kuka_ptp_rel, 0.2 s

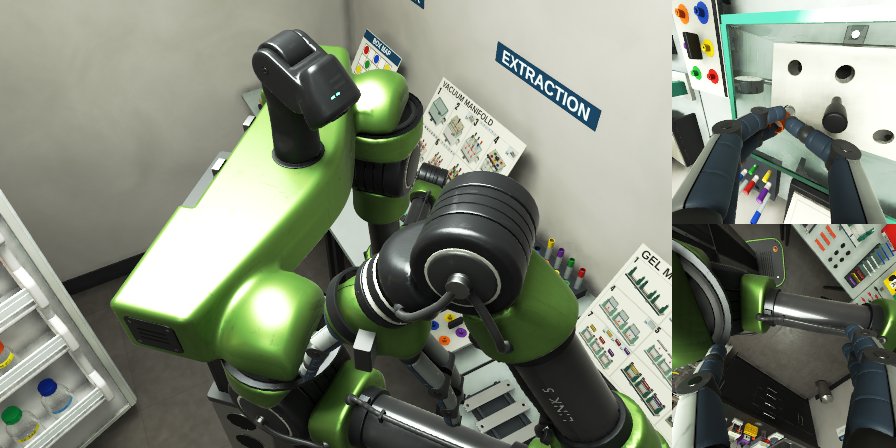R joints 13 92 124 9 105 -8, 209 -267 1637, 0 0 -100, 100 0 0, 126, tips 0 -75 146, 12 74 147, -12 74 147. L joints 85 1 96 -11 -87 -133, 136 591 910, 29 -30 -91, -61 67 -42, 1, tips 0 9 143, 12 -6 145, -12 -13 147. Torso joints 768. Base. Camera 290 -540 2148, -26 66 -71, 95 30 -7

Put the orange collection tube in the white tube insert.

L: GRIP(5.2)
L: SET_thumb({thumb_x 0.0, thumb_y 4.5, thumb_z 0.3})
L: SET_index({index_x 0.0, index_y -4.3, index_z 0.5})
L: SET_middle({middle_x 0.0, middle_y -6.0, middle_z 1.1})
